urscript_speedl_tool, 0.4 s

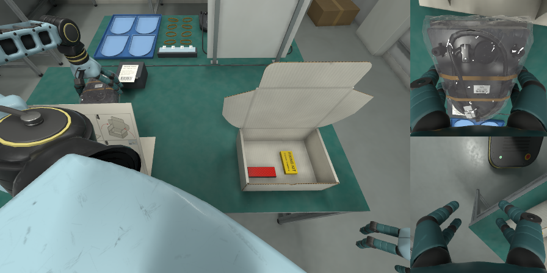R 425 501 -24, 0 100 0, -82 0 58, 67, tips 18 -41 131, 19 42 132, -19 41 131, -19 -41 131. L -391 492 485, -1 100 0, -99 -1 -15, 112, tips 19 68 129, 19 -70 129, -19 -68 130, -19 66 130. Base. Head 35 60. Camera 644, 0 87 50, 100 0 0

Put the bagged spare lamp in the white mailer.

speedl(in_tool([0.000, 0.000, 0.000, 0.00, 0.00, 0.00]), a=5) # right
rq_move(102) # right
set_thumb([0.000, 0.000, 0.000]) # right
set_index([0.000, 0.000, 0.000]) # right
set_middle([0.000, 0.000, 0.000]) # right
set_ring([0.000, 0.000, 0.000]) # right
speedl(in_tool([0.016, -0.154, -0.119, -0.01, -0.01, -0.28]), a=5) # left
rq_move(11) # left
set_thumb([0.000, 0.000, 0.000]) # left
set_index([0.000, 0.000, 0.000]) # left
set_middle([0.000, 0.000, 0.000]) # left
set_ring([0.000, -0.003, 0.000]) # left
set_base([0.000, 0.000, 0.000])
set_head([0.00, 0.00])
